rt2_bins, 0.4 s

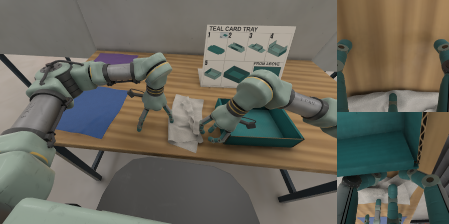R 401 -101 833, -1 31 -95, -84 51 17, 25, tips 0 -21 146, 18 10 147, -18 10 147. L 454 131 825, 0 13 -99, 86 50 7, 142, tips 0 82 146, 71 -41 147, -71 -41 146. Base. Head 9 49. Camera 103 11 1276, 65 10 -75, 15 -99 0

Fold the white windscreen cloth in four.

0 128 127 142 128 128 128 210 128 128 128 128 128 128 128 128 128 128 128 128 128 128 128 0 128 128 128 128 128 128 128 128 128 128 128 128 128 128
